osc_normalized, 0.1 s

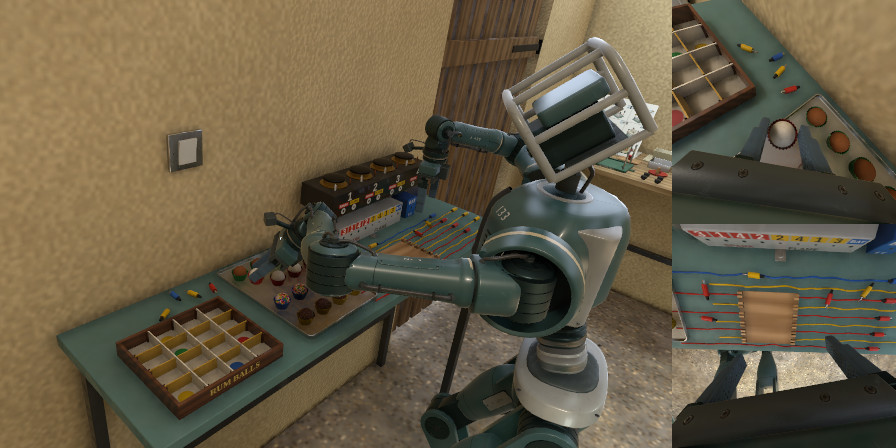R 357 -302 177, 0 -1 -100, 0 -100 1, 110. L 623 137 73, 61 29 -74, 44 -90 1, 40. Base. Camera 51 992 731, 36 -82 -45, -89 -45 10

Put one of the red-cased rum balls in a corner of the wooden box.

[0.000, 0.000, 0.000, 0.000, 0.000, 0.000, -1.00, 0.045, 0.170, 0.017, 0.000, 0.000, 0.000, 0.30, 0.000, 0.000, 0.000]
